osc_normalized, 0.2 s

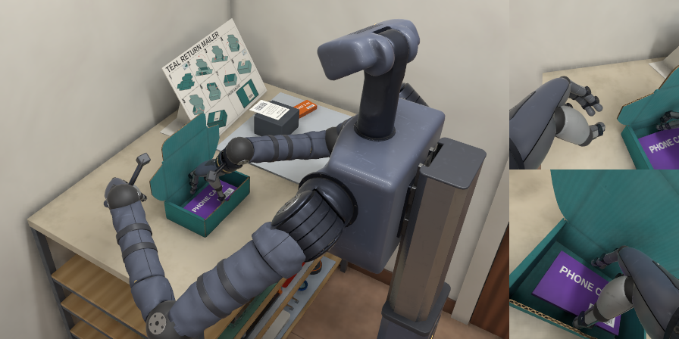R 531 -64 872, 0 0 -100, 100 -1 0, 92, tips 15 -8 124, 24 97 127, 6 102 125, -10 40 63, -22 40 56. L 603 134 984, 0 -64 -77, -100 0 0, 16, tips 15 -31 124, 24 -62 125, 6 -63 125, -10 -41 66, -21 -39 60. Base. Camera -250 897 1980, 42 -65 -64, -84 -54 0

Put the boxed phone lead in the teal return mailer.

[-0.037, -0.105, 0.256, 0.002, -0.002, -0.014, -0.58, 0.000, 0.082, 0.000, -0.003, -0.056, -0.002, 0.000, -0.073, 0.000, 0.000, 0.005, 0.015, 0.004, -0.006, 0.016, 0.000, 0.000, 0.000, 0.000, 0.000, 0.000, 0.65, 0.000, 0.000, 0.000, 0.000, 0.000, 0.000, 0.000, 0.000, 0.000, 0.000, 0.000, 0.000, 0.000, 0.000, 0.000, 0.000, 0.000, 0.000]
